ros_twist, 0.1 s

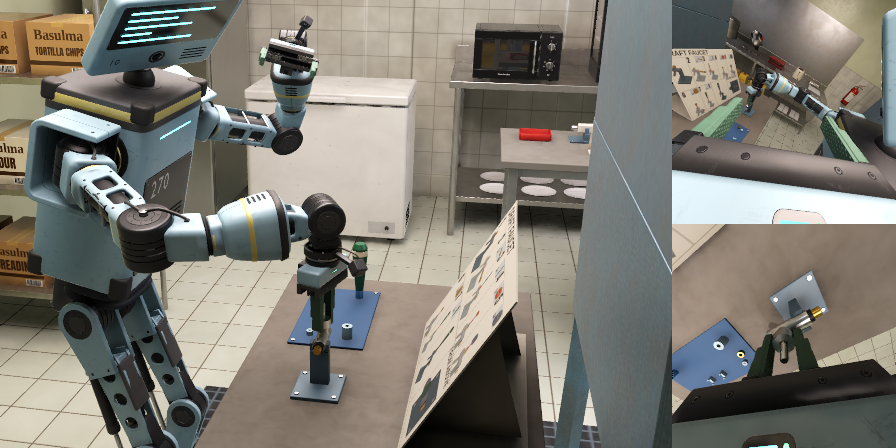R 548 -351 123, 0 0 -100, -27 -96 0, 27. L 337 168 506, 21 -97 -12, -94 -23 25, 110. Base. Camera 875 -1691 823, -21 92 -35, 98 22 1

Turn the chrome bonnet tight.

right_twist: {linear: {x: 0.000, y: 0.000, z: 0.000}, angular: {x: 0.00, y: 0.00, z: -2.15}}
right_gripper: {position: 0.000}
left_twist: {linear: {x: 0.000, y: 0.000, z: 0.000}, angular: {x: 0.00, y: 0.00, z: 0.00}}
left_gripper: {position: 0.110}
cmd_vel: {linear: {x: 0.000, y: 0.000}, angular: {z: 0.00}}
